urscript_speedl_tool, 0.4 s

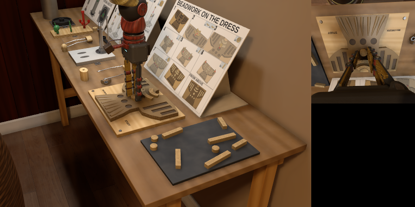R -65 530 948, 0 100 0, -45 0 89, 31. Camera 579, 0 52 86, 100 0 0

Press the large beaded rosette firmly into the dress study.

speedl(in_tool([0.000, 0.001, -0.015, 0.00, 0.00, 0.00]), a=5)
rq_move(175)
